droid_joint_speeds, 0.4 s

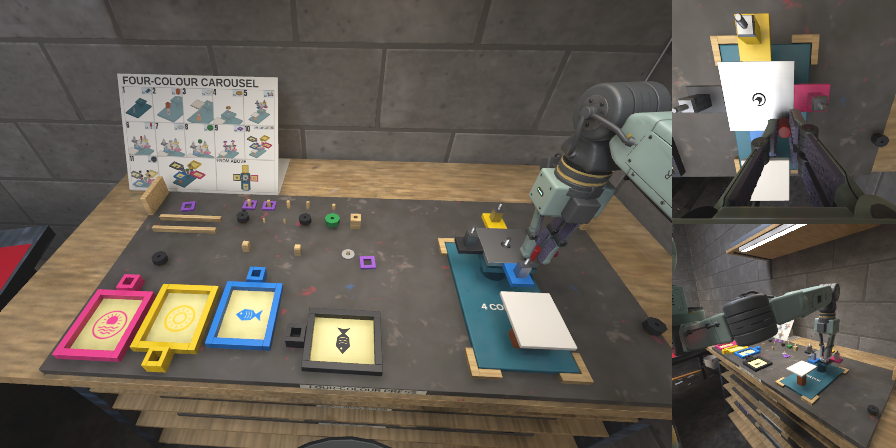R joints 85 104 -82 93 -76 97 10, 649 -317 136, 0 0 -100, 0 -100 0, 13. Torso joints 619. Base. Camera 239 5 554, 73 5 -68, 7 -100 0

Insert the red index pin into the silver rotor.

[0.00, 0.00, 0.00, 0.00, 0.00, 0.00, 0.00, 1.00, 0.000, 0.000, 0.000, 0.000]
